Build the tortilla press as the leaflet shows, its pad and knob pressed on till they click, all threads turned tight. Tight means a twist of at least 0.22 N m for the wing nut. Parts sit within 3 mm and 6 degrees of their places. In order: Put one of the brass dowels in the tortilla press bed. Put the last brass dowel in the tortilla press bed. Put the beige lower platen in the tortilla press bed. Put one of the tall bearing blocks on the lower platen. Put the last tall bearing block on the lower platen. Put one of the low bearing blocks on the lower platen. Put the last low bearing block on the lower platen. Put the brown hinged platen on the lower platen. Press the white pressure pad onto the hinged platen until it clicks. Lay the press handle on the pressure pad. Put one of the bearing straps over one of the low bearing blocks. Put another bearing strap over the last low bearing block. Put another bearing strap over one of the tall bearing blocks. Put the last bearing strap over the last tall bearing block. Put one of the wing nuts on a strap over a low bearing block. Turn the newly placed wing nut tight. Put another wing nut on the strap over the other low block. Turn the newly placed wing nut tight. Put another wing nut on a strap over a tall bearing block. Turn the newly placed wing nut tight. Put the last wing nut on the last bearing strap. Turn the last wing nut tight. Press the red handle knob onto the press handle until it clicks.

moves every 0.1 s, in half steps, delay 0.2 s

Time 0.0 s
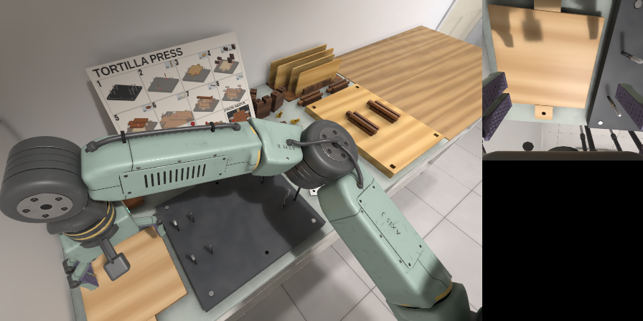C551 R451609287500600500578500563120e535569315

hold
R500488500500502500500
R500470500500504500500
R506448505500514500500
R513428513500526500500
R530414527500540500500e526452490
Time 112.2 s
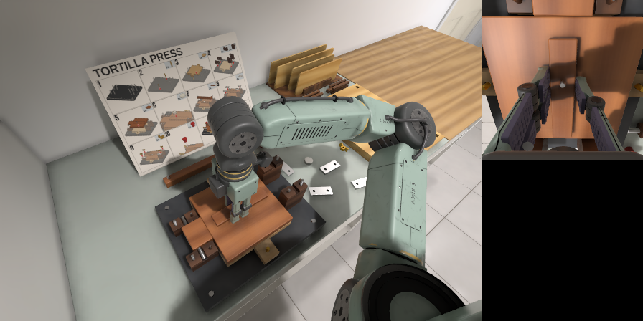C551 R500616316500600500445500583030e584577339

hold
R500500500500500500512
hold
hold
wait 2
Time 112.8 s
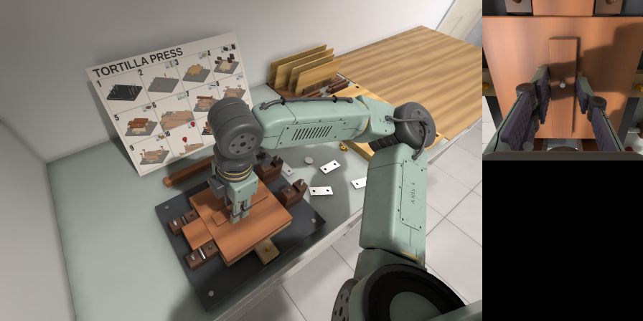C551 R500616316500600500445500583039e584577339

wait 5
R502500501
hold
hold
hold
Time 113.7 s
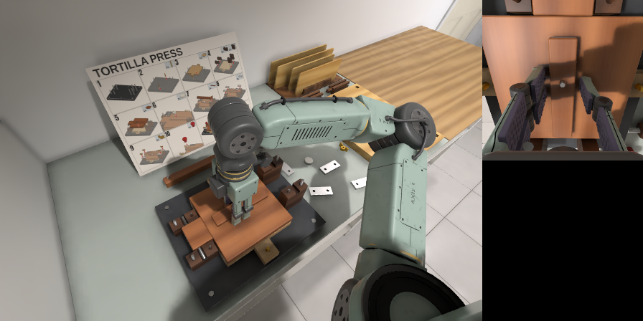C551 R500616316500600500445500583042e585577339

R500482500
R503462503
R516442513500506500500
R531432528500512500500e533468475
R556440548500518500500e565454452
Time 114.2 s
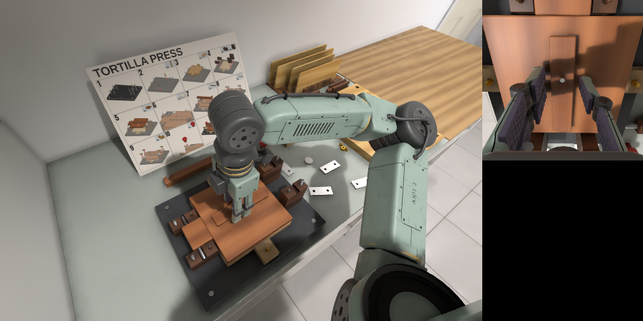C551 R501611317500600500445500584042e585574338

R575456563501524498500e580472449
R585472573501528498500e578498455
R587484577500530500500e578490442
R589492577500534500500e573490438
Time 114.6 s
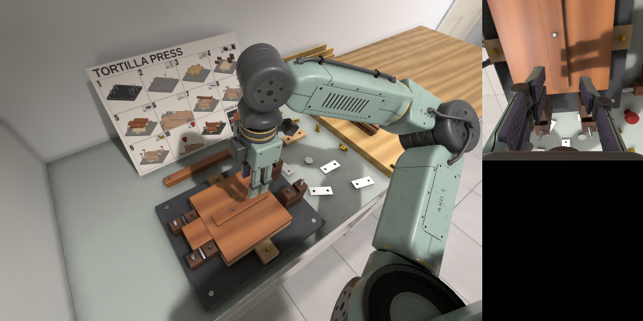C551 R514599328500600500459500591042e601569329

R591498576501534498500e559504452
R588506576501534498500e549514462
R588516576501536498500e545494451
R585532573501534498500e539492452
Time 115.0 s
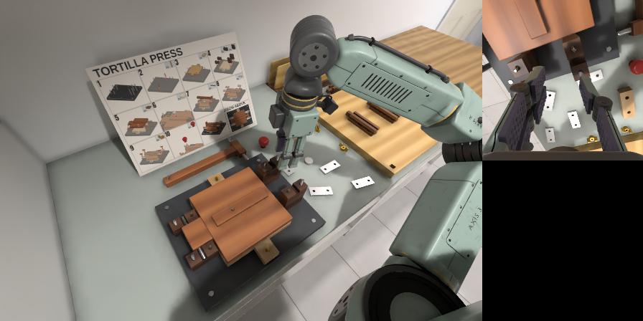C551 R533597345500600500482500598042e615569318

R577548567501530498500e532514470
R566566558501528498500e529532483
R550574546503524500500e526538490
R531570528503518500500e521536494
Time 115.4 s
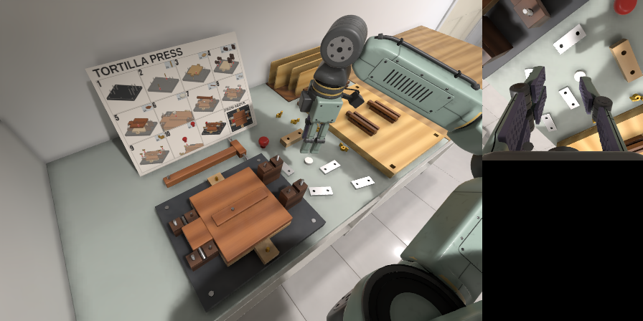C551 R551605360500600499507501600042e622572310

R519562515500512500500e514528496
R507548508500506500500
R502534504501504498500
R500518500
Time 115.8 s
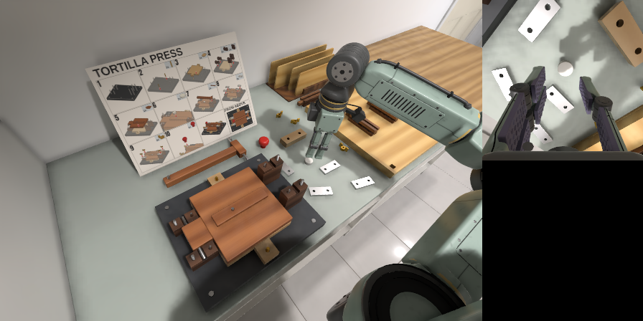C551 R558620366500600499519501598042e625578309

R500506500
hold
hold
R500510500
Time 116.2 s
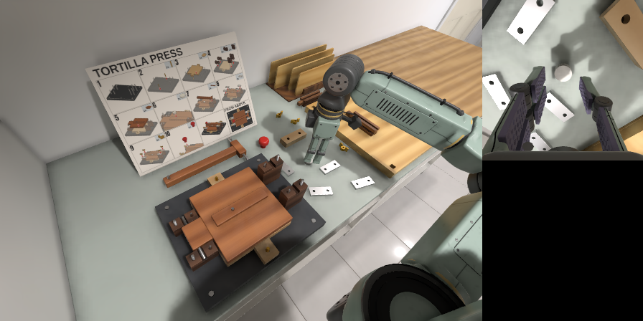C551 R558623366500600500520500598042e626579309

R499524502
R499532502
R500534500
R500526500
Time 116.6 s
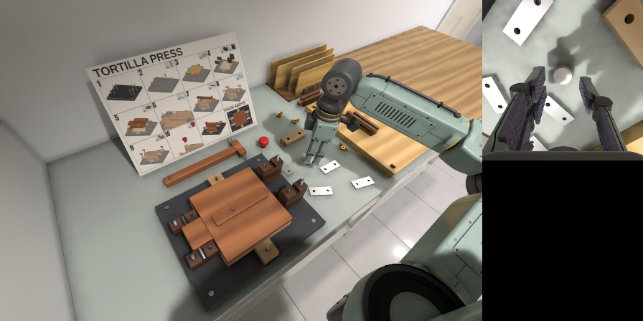C551 R558627366500600500520500598042e626582310

R500518500
hold
hold
R500500500502500501460
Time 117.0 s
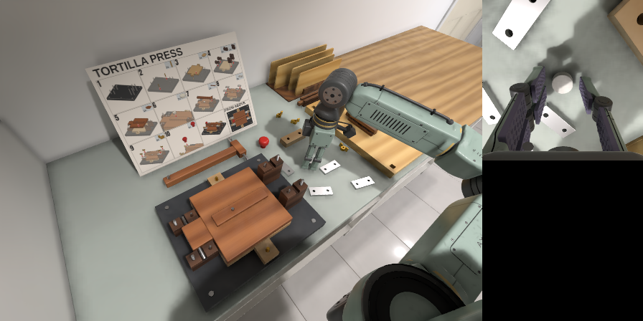C551 R558632366501600500520500598042e627584310

R500500500502500501460
R500500500500500500460
hold
hold
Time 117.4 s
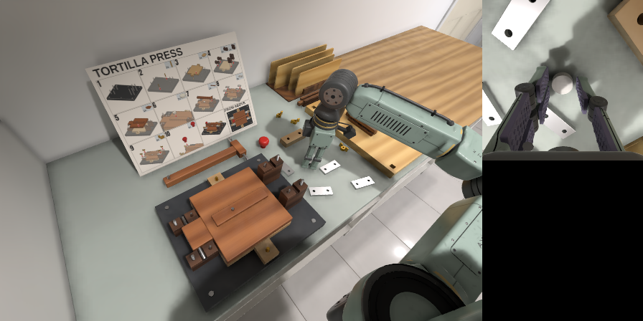C551 R558631366500600500520500598026e627584310

hold
hold
hold
hold
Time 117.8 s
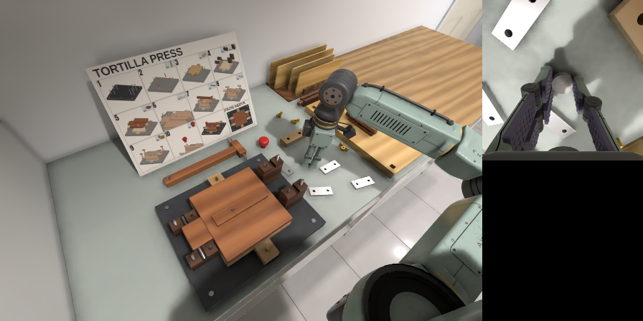C551 R558631366500600500520500598024e627584310

hold
R500482500e498482496
R498462499500498500500
R495438493500494500500
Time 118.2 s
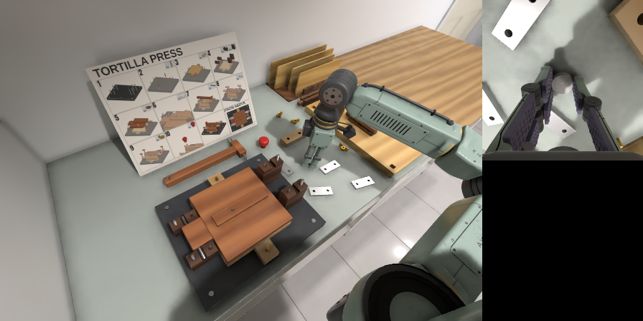C551 R558630366500600500520500598024e627583310

R487420487500488500500
R469408475500480500500e481456505
R452406461498476499500e472448509
R437418447498472499500e467454515
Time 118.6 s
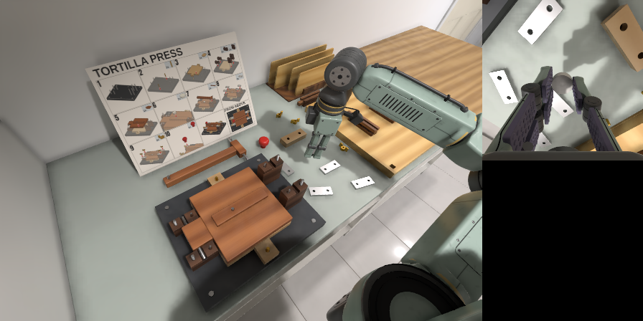C551 R554613363500600501511499599024e624575310

R425434437499468502500e467464519
R418462429499468502500e466474524
R411480423497466500500e461478530
R408492423498466499500e454480535
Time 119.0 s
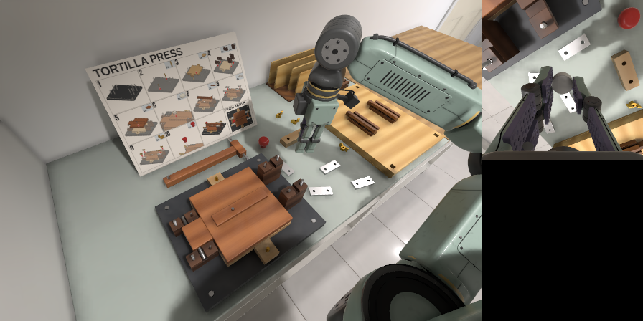C551 R539599350500600501488499599024e617567314

R409500424499466502500e448482535
R409506422499468502500e444482537
R411512423499470502500e436480538
R416520429499474502500e430500549
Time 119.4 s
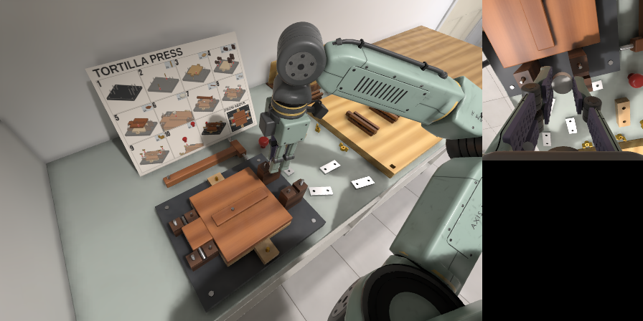C551 R519598333501600501463500593024e605562321

R422530434499476502500e424518557
R439536448499482502500e439518544
R458540463499488502500e459510526
R475538480499494502500
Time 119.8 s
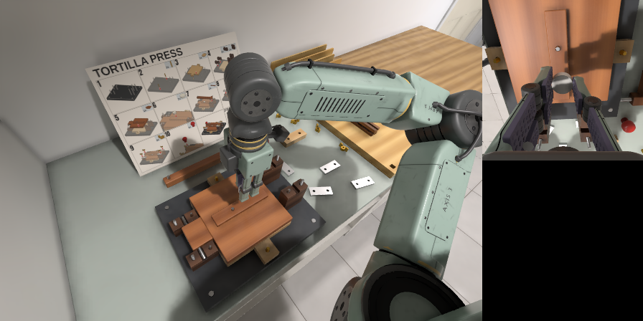C551 R502605318501600500447500585024e590562331

R491530492
R497518497499498502500
hold
hold
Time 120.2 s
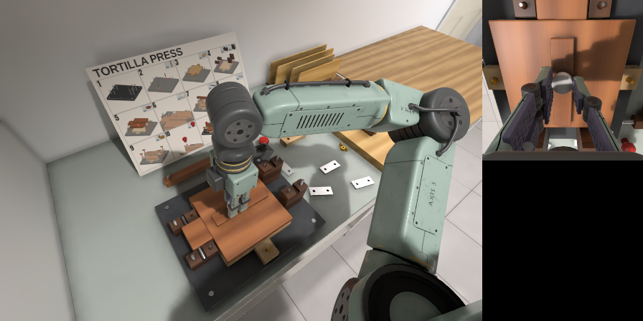C551 R499610316500600500445500583024e587564334

hold
R500502500
R500504500
R500506500
R500506500
R500506500
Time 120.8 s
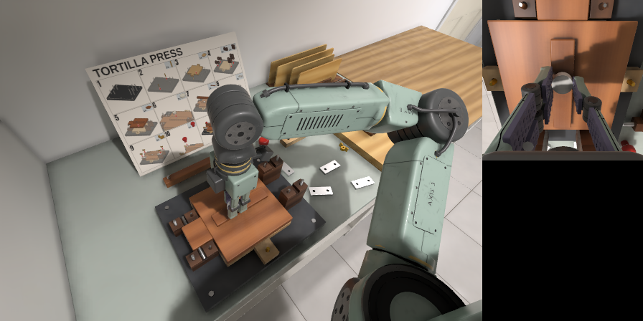C551 R499611316500600500445500583024e587565334

R500506500
R500508500
R500510500
R500508500
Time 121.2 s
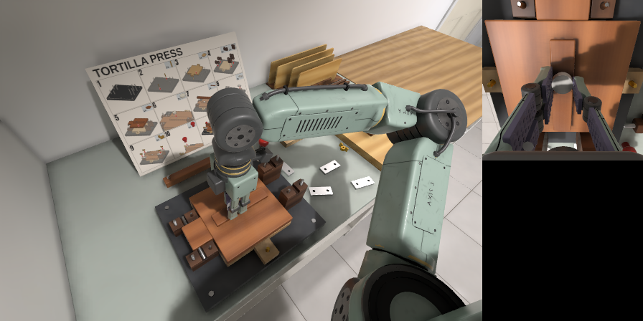C551 R499612316500600500445500583024e587566334

hold
hold
R500512500
R500518500
R499524502
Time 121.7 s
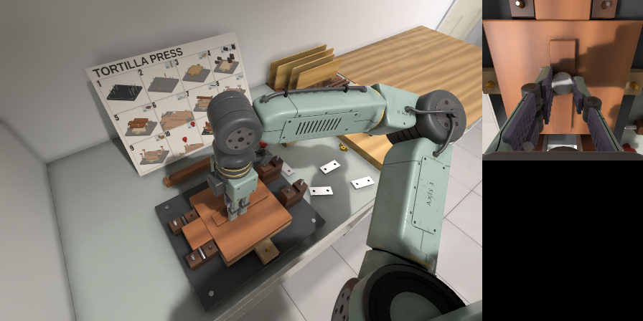C551 R499613316500600500445500583024e587566334

R499530502
R500530500e503504500
hold
hold
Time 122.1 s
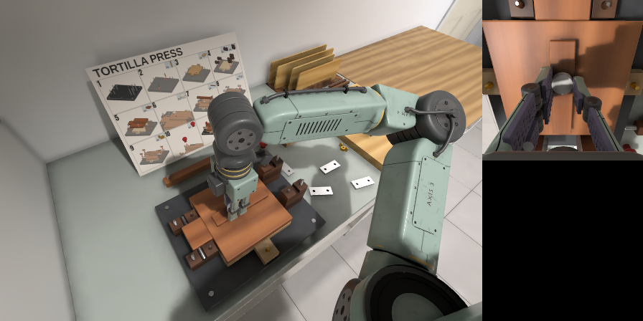C551 R499614316499600500445499583024e587566334

hold
R500516500
R500506500
R500502500
R500500500
